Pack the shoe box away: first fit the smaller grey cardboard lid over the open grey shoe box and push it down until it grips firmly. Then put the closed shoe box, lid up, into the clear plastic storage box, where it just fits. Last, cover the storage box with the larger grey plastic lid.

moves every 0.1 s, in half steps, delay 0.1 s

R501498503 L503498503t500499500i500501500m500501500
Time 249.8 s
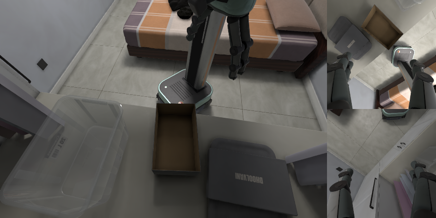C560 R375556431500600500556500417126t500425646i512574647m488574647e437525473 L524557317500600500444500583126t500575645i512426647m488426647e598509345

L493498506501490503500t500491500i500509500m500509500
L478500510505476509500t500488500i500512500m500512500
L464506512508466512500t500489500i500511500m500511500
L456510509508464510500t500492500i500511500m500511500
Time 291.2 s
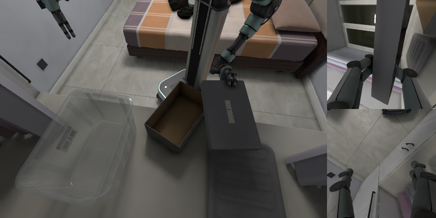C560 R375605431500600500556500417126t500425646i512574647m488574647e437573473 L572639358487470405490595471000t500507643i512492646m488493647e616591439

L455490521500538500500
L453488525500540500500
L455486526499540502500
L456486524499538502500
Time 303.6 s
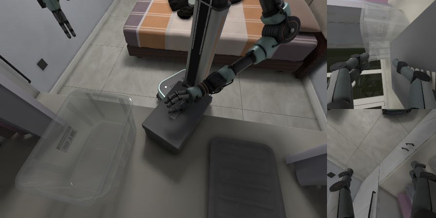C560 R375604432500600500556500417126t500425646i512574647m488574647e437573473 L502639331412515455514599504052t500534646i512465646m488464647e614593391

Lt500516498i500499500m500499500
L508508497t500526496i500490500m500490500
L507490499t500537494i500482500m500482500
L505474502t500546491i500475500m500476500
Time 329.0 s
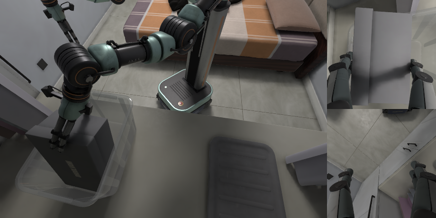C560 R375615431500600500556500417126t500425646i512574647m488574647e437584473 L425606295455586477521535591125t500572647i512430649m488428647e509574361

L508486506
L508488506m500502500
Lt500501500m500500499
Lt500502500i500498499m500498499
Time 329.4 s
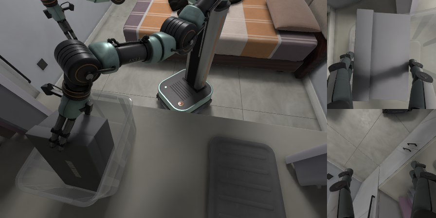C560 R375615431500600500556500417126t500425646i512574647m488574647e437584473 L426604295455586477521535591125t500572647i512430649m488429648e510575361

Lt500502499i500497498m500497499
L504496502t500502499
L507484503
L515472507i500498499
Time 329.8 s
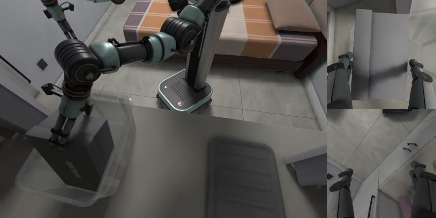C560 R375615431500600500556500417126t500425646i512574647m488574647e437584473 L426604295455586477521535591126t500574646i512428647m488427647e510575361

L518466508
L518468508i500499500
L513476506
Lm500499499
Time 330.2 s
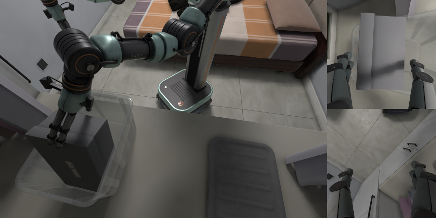C560 R375615431500600500556500417126t500425646i512574647m488574647e437584473 L428599296454586477521535591126t500575646i512426646m488427647e511576360

hold
hold
hold
hold
L492484494485498500500
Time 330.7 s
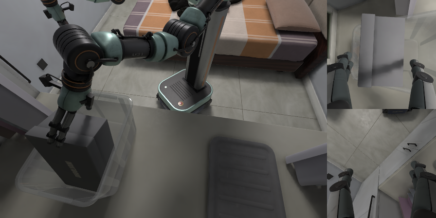C560 R375615431500600500556500417126t500425646i512574647m488574647e437584473 L429598296455586477521535591126t500575646i512426647m488426646e511576360

L481470485470494499500
L473464483463494499500
L473464483463494499500
L473464481463492499500
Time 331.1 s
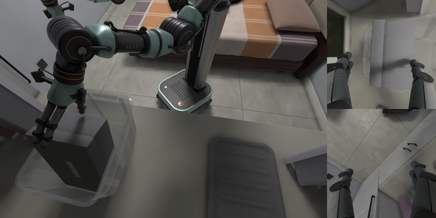C560 R374615431500600500556500417126t500425646i512574647m488574647e437584473 L425592293456580460518552584126t500575646i512426647m488426646e508576363

L478468481463492499500
L484482486474496499500
L491496491485498500500
L499506493
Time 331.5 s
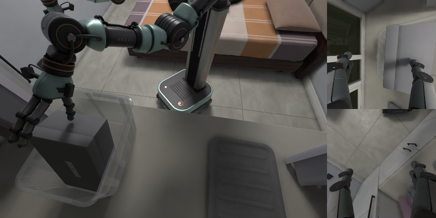C560 R374615431500600500556500417126t500425646i512574647m488574647e437584473 L420588289459570442516568571126t500575646i512426647m488426646e504576367

L502510495
L502514495
L502512496
hold
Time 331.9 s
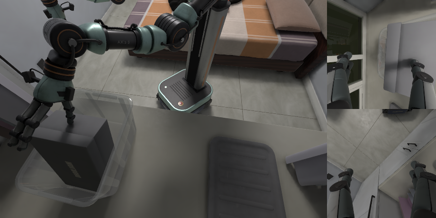C560 R375615431500600500556500417126t500425646i512574647m488574647e437584473 L420589287459569441515570570126t500575646i512426647m488426646e504576367

hold
hold
L506514520500500500500
L510520540503500499500
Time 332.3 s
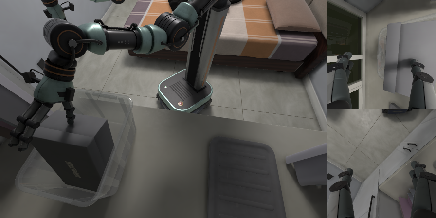C560 R375615431500600500556500417126t500425646i512574647m488574647e437583473 L420590287459569441515569571126t500575646i512426647m488426646e504575367

L513528552
L512530550503498499500
L513536548
L510536544503500499500
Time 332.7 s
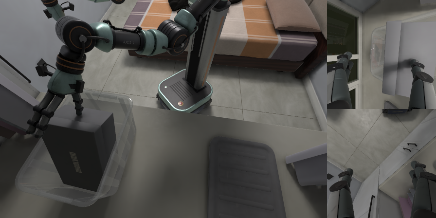C560 R375615431500600500556500417126t500425646i512574647m488574647e437583473 L422594298460572443515567573126t500575645i512426647m488426646e505584372

L510538544503500499500
L510540540503500499500t500499500
L509544537503498497500
L508546535503498497500
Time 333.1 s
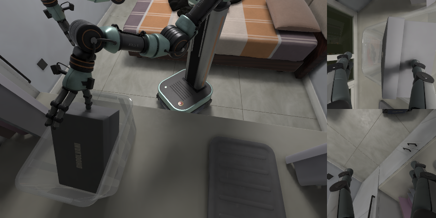C560 R375615431500600500556500417126t500425646i512574647m488574647e437583473 L424602306460573445516565575126t500577645i512426647m488426646e507592377

L507548532503498499500t500497501
L506548529503500499500
L506550525503500499500t500496502
L506552520503498499500t500496502
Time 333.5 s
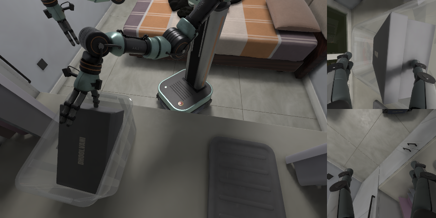C560 R375615431500600500556500417126t500425646i512574647m488574647e437583473 L425612313462576447517562577126t500577644i512426647m488426646e509598383

L505552518503498499500t500495502
L502554514503500499500t500494503
L502554510505500498500
L503554503508498497500t500493503
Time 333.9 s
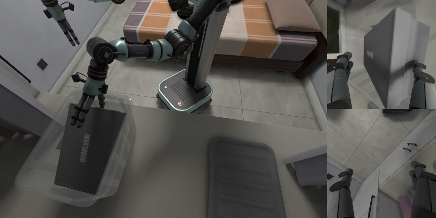C560 R375615431500600500556500417126t500425646i512574647m488574647e437583473 L426623317463578449517559579126t500577644i512426647m488426646e511602386

L503554499512498497500
L502550496514500498500t500494502
L501542494514500498500
L501536494514500498500
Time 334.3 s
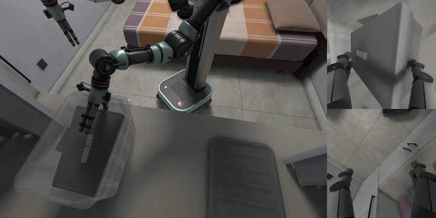C560 R374615431500600500556500417126t500425646i512574647m488574647e437583473 L426634317466584457519551584126t500574646i512426647m488426646e512602385

L499532493514500498500
L501532494514500498500
L501530494512500497500
L501530494512500499500t500497501
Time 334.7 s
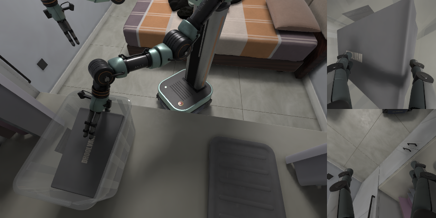C560 R374615431500600500556500417126t500425646i512574647m488574647e437584473 L426642316468588466519542589126t500574646i512426647m488426646e511598381

L500530496510500498500
L503526499507500499500t500498501
L503520503504500500500
L505514509504500500500
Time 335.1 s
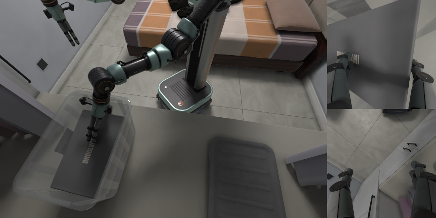C560 R374615431500600500556500417126t500425646i512574647m488574647e437584473 L426648315469591471520536591126t500573646i512426647m488426646e510595377

L505506513t500499501
L506500516
L504488511t500501500
L503476508t500502499
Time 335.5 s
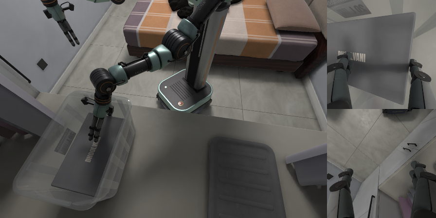C560 R375615431500600500556500417126t500425646i512574647m488574647e437584473 L426649317469591473520534592126t500571648i512426647m488426646e510596378

L500462500t500504498
L501456494t500504498
L497448477t500504498
R502498501 L496452465t500501499
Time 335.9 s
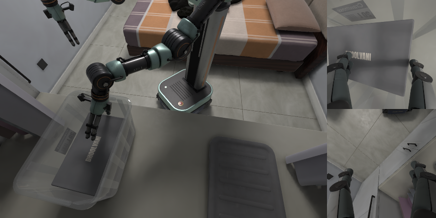C560 R375615431500600500556500417126t500425646i512574647m488574647e437584473 L426642317469591473520534592126t500575646i512426647m488426646e510595378

L495466472
hold
hold
hold
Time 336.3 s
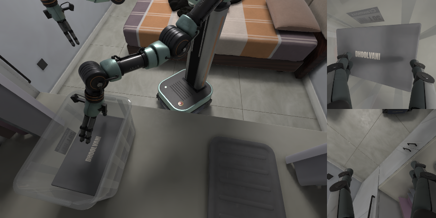C560 R374615431500600500556500417126t500425646i512574647m488574647e437583473 L425637312469591473520534592126t500575645i512426647m488426646e508590374

L496500500507492510500
L487504499515484520500
L486506498519480526500
L486506498519480526500
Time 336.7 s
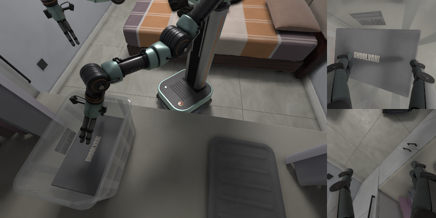C560 R374615431500600500556500417126t500425646i512574647m488574647e437583473 L423638312463590477511529595126t500575645i512426647m488426646e509589373

L485508500520480524500
L483506499518482524500
L483506499518482524500
L485506500518482524500
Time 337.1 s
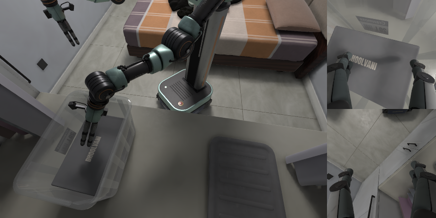C560 R374615431500600500556500417126t500425646i512574647m488574647e437583473 L419640311451585483493516598126t500575645i512426647m488426646e510590371

L485506500518482524500
L487512500516484523500
L493520501510488516500
L499530502505494509500
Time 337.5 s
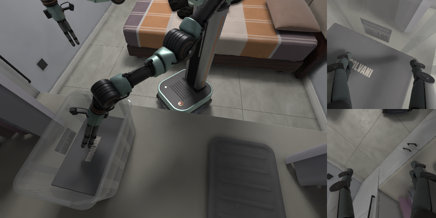C560 R374615431500600500556500417126t500425646i512574647m488574647e437583473 L415642311440579486480502598126t500575645i512426647m488426646e512590369

L501526503
L502518501
L501512503500500500500
L503512503
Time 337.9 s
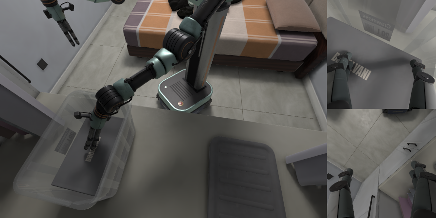C560 R374615431500600500556500417126t500425646i512574647m488574647e437583473 L414648311438578486478500598126t500575645i512426647m488426646e512590369

L505514504
L505518502m500501501
L505518502
Lm500502502
